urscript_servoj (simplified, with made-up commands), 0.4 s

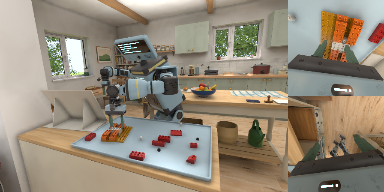R joints 136 69 -100 124 -81 93 -91, 408 -321 144, -1 0 -100, -57 -82 1, 110. L joints 114 65 -89 95 -91 88 -98, 513 414 68, 0 -1 -100, 78 -62 1, 57. Torso joints 394. Base. Camera 712 1222 407, -42 -89 -21, -90 44 -5
right: servoj([2.3697, 1.2052, -1.7458, 2.1607, -1.4056, 1.6160, -1.5810])
right: rq_move(0)
left: servoj([1.9973, 1.1429, -1.5509, 1.6661, -1.5938, 1.5358, -1.7159])
left: rq_move(123)
set_torso([0.394])
set_base([0.000, 0.000, 0.0000])

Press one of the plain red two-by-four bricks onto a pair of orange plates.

right: servoj([2.3680, 1.2044, -1.7471, 2.1599, -1.4070, 1.6148, -1.5811])
left: servoj([1.9747, 1.2514, -1.5264, 1.4202, -1.5896, 1.5352, -2.1212])
left: rq_move(66)
set_base([0.000, 0.000, 0.0002])
